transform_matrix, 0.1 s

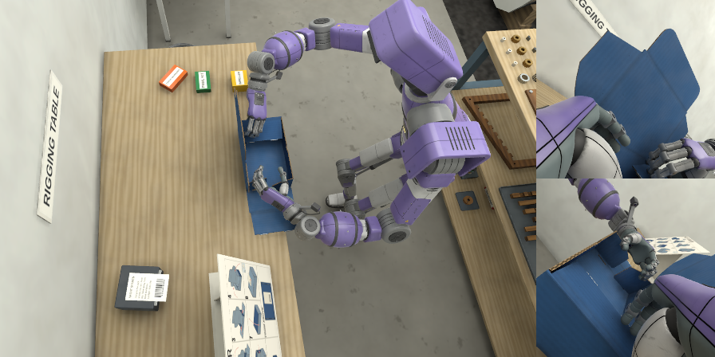R 548 -95 926, 34 19 -92, -9 98 17, 54, tips 15 11 124, 21 82 125, 4 77 125, -13 77 122. L 501 85 943, -1 -99 -10, -96 4 -29, 51, tips 21 -17 125, 21 -83 125, 4 -83 125, -8 -86 122. Base. Camera 647 596 2108, -10 -38 -92, -99 12 6
right matrix: -0.936 -0.091 0.341 0.548 -0.024 0.981 0.195 -0.095 -0.352 0.174 -0.920 0.926; gripper: 0.054; thumb: 0.015 0.011 0.124; index: 0.021 0.082 0.125; middle: 0.004 0.077 0.125; ring: -0.013 0.077 0.122
left matrix: -0.295 -0.955 -0.013 0.501 -0.096 0.043 -0.994 0.085 0.951 -0.292 -0.105 0.943; gripper: 0.051; thumb: 0.021 -0.017 0.125; index: 0.021 -0.083 0.125; middle: 0.004 -0.083 0.125; ring: -0.008 -0.086 0.122
base: 0.000 0.000 0.000

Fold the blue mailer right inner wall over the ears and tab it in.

right matrix: -0.923 -0.078 0.376 0.551 -0.030 0.991 0.132 -0.096 -0.383 0.111 -0.917 0.921; gripper: 0.050; index: 0.021 0.076 0.125; middle: 0.004 0.075 0.125; ring: -0.013 0.076 0.122
left matrix: -0.274 -0.962 -0.014 0.501 -0.083 0.038 -0.996 0.084 0.958 -0.272 -0.090 0.932; gripper: 0.057; thumb: 0.015 -0.011 0.124; middle: 0.005 -0.083 0.125; ring: -0.012 -0.085 0.122
